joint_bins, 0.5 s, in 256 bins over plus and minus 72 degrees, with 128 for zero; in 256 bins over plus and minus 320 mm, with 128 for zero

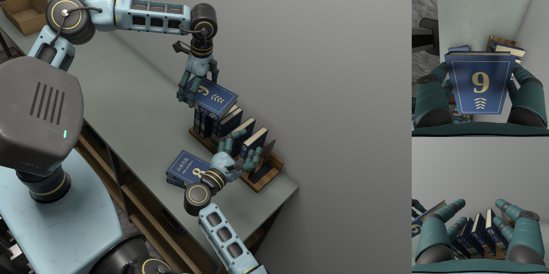R joints 48 47 -77 132 145 71 27, 524 -90 1047, 99 15 5, 15 -85 -51, 50, tips 19 -33 131, 19 33 131, -19 33 131, -19 -33 131. L joints 130 19 -124 73 -49 86 53, 531 120 1098, 0 0 -100, 98 20 0, 99, tips 19 57 132, 19 -58 132, -19 -58 133, -19 57 132. Torso joints 675. Base. Camera 34 -370 1748, 47 41 -78, 72 -69 7

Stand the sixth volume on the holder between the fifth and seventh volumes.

111 104 138 127 128 122 178 115 128 128 128 128 128 128 128 128 128 128 128 128 129 128 127 129 129 127 134 194 128 128 128 128 128 128 128 128 128 128 128 128 128 128 128 128
